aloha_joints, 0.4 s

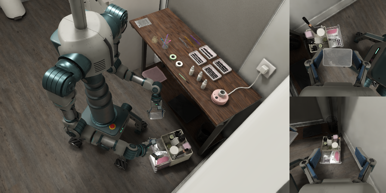R joints 1 7 -6 86 56 -45 114, 473 -117 554, 57 59 -57, 72 -69 0, 96. L joints -5 -7 1 94 21 -70 113, 370 100 504, 24 -43 -87, -86 -51 2, 84. Torso joints 281. Base. Camera 535 -558 1772, -20 51 -84, 91 41 3
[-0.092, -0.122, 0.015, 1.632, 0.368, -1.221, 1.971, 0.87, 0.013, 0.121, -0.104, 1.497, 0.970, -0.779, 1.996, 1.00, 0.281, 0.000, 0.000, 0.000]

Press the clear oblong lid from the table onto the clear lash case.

[-0.076, -0.123, 0.008, 1.671, 0.363, -1.230, 1.978, 0.82, 0.027, 0.111, -0.089, 1.537, 0.957, -0.792, 1.995, 1.00, 0.238, 0.000, 0.000, 0.000]
